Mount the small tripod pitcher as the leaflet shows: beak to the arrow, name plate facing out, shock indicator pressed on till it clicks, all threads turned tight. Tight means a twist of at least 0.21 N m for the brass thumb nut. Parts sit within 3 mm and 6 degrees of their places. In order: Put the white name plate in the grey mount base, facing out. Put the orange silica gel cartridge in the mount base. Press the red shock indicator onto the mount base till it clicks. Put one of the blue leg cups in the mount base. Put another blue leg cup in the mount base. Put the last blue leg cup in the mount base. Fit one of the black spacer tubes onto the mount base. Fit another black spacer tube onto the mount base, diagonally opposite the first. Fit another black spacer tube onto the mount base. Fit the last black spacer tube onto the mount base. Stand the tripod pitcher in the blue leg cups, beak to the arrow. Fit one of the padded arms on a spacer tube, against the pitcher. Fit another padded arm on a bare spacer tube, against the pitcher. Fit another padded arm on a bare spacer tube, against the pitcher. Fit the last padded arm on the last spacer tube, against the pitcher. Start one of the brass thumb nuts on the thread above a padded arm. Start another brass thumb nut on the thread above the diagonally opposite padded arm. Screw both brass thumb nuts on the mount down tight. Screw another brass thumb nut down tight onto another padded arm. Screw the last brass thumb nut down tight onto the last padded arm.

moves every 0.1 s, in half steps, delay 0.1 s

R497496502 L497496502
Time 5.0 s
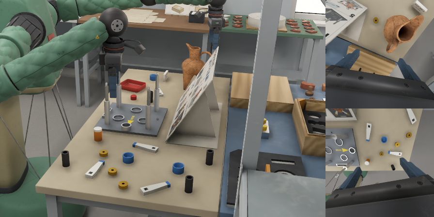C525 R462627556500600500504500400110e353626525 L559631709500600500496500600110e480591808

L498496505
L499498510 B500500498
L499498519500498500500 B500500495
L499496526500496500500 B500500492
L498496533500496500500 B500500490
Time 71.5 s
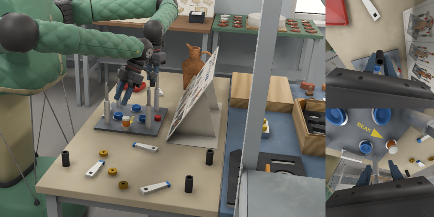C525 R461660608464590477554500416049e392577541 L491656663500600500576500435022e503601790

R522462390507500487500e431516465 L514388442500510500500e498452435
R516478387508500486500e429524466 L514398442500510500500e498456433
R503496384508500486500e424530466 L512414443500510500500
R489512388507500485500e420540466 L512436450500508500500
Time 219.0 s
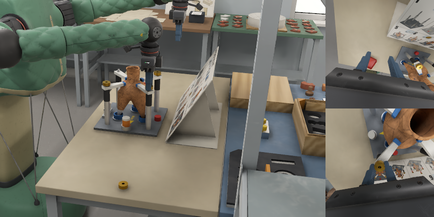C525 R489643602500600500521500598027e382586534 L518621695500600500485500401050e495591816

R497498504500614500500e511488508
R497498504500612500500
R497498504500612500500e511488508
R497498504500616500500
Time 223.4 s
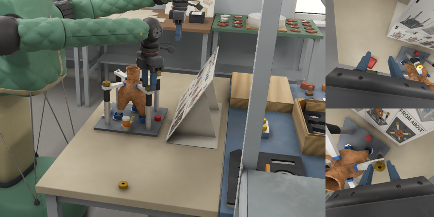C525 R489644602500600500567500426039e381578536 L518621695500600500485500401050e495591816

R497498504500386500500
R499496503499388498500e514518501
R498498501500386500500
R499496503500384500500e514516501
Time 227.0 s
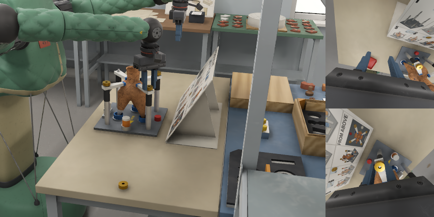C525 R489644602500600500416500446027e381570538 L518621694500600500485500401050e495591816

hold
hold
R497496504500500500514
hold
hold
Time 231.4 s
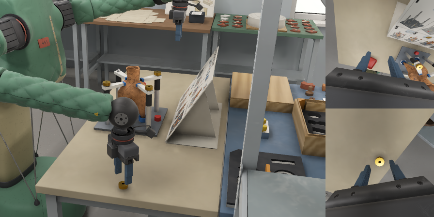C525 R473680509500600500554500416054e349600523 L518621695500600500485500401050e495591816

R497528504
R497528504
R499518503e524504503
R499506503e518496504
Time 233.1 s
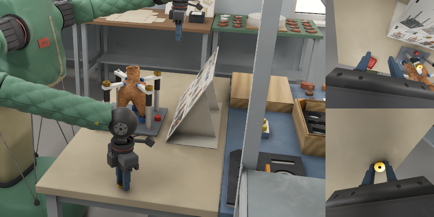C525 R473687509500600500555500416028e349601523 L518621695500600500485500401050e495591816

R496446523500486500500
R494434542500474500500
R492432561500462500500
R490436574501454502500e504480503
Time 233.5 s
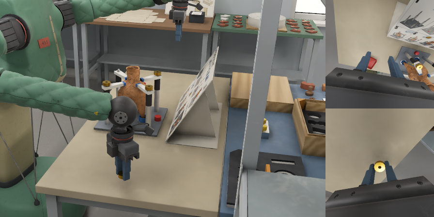C525 R472676515501600500565500424028e346599523 L518621694500600500485500401050e495591816

R489442579501450502500e506480503
R490442581500450500500e504484503
R489444584500448500500e508488502
R489440584500448500500e511484503
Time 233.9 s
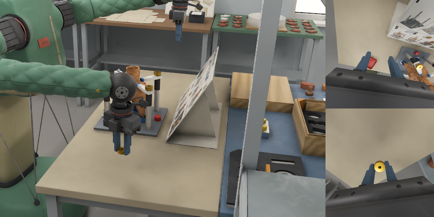C525 R470666529500600500585500448028e344596523 L518621695500600500485500401050e495591816

R489442584501448502500e518484504
R490444581501450502500e521484505
R491442583500448500500e521482505
R489444584500448500500e522478506
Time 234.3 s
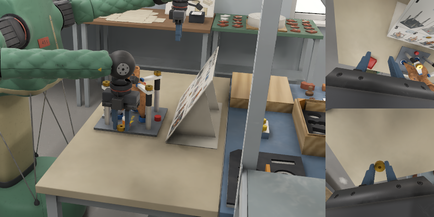C525 R468655546500600500599500483028e344593523 L518621695500600500485500401050e495591816

R489446584500448500500
R489444584500448500500
R489446584501448502500
R489452584501448502500
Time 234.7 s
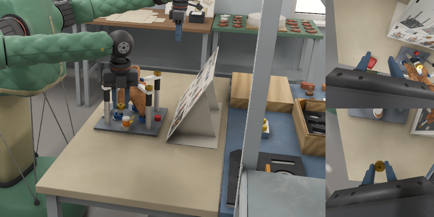C525 R466644563501600499598500521028e345589524 L518621695500600500485500401050e495591816

R491452587500446500500e535470510
R488454586500446500500
R489456588500446500500
R488462586503446501500
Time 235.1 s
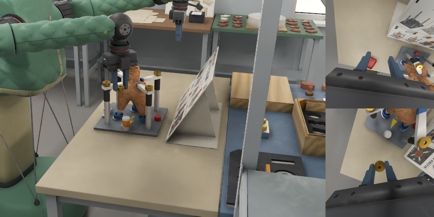C525 R464634581500600499582500557028e350584526 L518621694500600500485500401050e495591816

R488466586503446501500e544476514
R489470588500444500500e547474515
R489474588500446500500e553478517
R489476588500446500500e553480517
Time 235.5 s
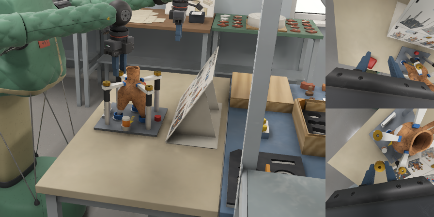C525 R462628599500600500553500585028e357579528 L518621694500600501485500401050e495591816

R488482591500444500500e556480519
R488486591500444500500e560480522
R487492589501444502500e560484522
R488494591503444501500e564486525
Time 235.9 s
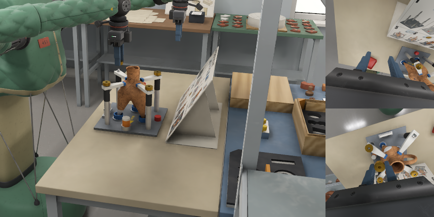C525 R460625617500600499515501599028e367574532 L518621695500600500485500401050e495591816

R486500592502444499500e567490527
R489504588500446500500e570494528
R489510584500448500500e568496529
R490514578500452500500e566500530
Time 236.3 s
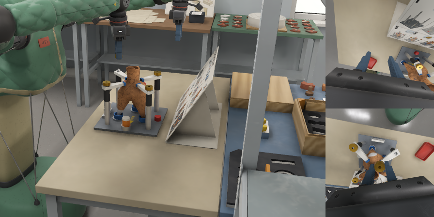C525 R458625636500600500474500597028e379570537 L518621695500600500485500401050e495591816

R491518562500462500500e554502523
R491520546501472502500
R495518523502484499500
R498520508
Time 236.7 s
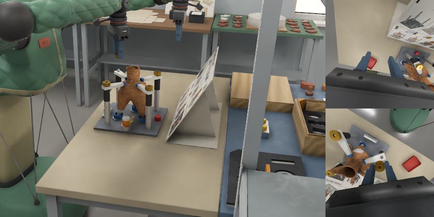C525 R456629649500600499448500585028e390570543 L518621695500600500485500401050e495591816

R497512499
hold
hold
hold
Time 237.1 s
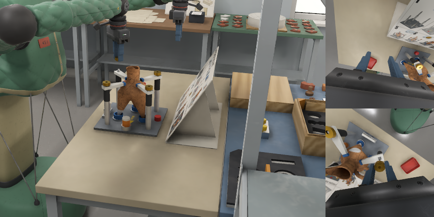C525 R456632650500600500445500584028e391571542 L518621695500600500485500401050e495591816

hold
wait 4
R499508503
R499520503
R498528501
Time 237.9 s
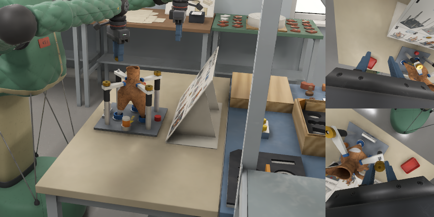C525 R456633650500600500446500584028e391572542 L518621695500600500485500401050e495591816

R498532501
R498530501e512516500
R498526501e510512501
R498516501
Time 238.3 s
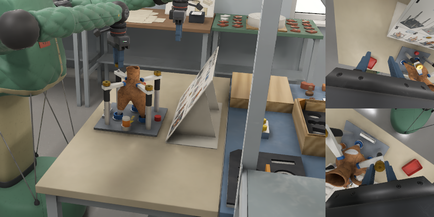C525 R456640650500600500446500584028e393575542 L518621695500600500485500401050e495591816

R498510501
R498504501
hold
hold
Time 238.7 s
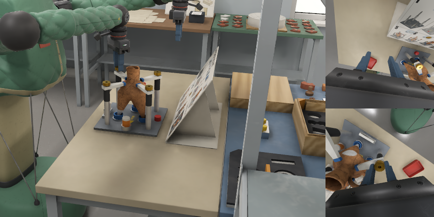C525 R456643650500600500446500584027e393576542 L518621695500600500485500401050e495591816

R498500501500534500500
R498498501500572500500e507492508
R498498501500598500500e503480510
R499498503500610500500
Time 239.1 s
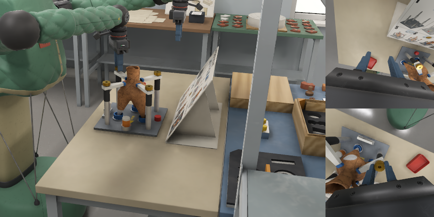C525 R456643650500600500467500595027e393575542 L518621695500600500485500401050e495591816

R499498503500616500500e503480510
R497498504500616500500e503478510
R497498504500616500500e500474509
R497498504500616500500
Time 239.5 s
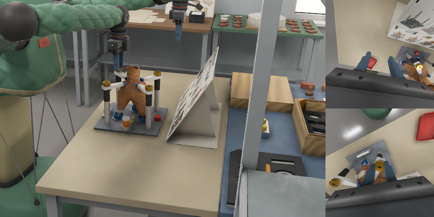C525 R456643650500600500546500589027e392569544 L518621695500600500485500401050e495591816

R497498504500614500500e500476509
R497498504502614499500
R497498504500616500500e502474512
R498498505500616500500e503472514
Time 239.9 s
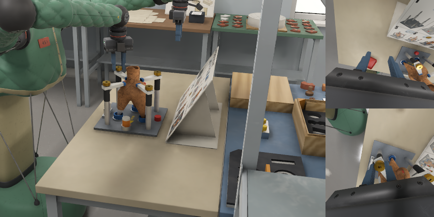C525 R456643650500600500597500524027e390563545 L518621695500600500485500401050e495591816

R498498505502618499500e502472517
R500498504502614499500e501472515
R500498504500616500500
R500498504500616500500e503470519
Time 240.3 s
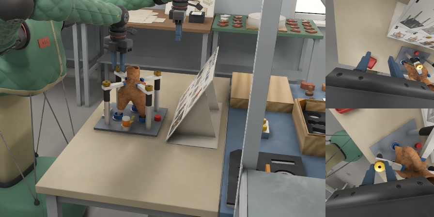C525 R456643650500600500583500444027e389556548 L518621695500600500485500401050e495591816

R500498504502618499500
R500498504499616498500e501464522
R500496504499616498500e501460527
R500496504502616499500e499460528
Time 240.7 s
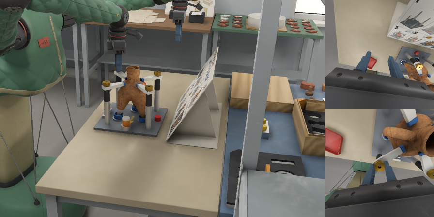C525 R456643650500600500512500401027e387548552 L518621695500600500485500401050e495591816

R502496504500616500500
R502496504499620498500e503456535
R502496504499620498500e501452538
R501496502499620498500e501448543
